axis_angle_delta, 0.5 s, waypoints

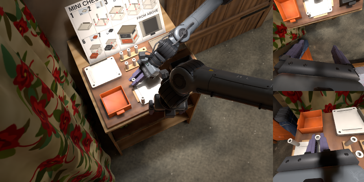R 591 -273 832, 82 7 -57, 8 -100 0, 15. L 560 -40 995, 1 -13 -99, -91 41 -7, 94. Base. Camera 739 232 1887, -12 -39 -91, -90 43 -7

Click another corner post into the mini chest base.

right position: -0.2 0.0 -1.8; gripper: 0.0
left position: 0.0 0.0 0.0
base: 0.0 0.0 0.0
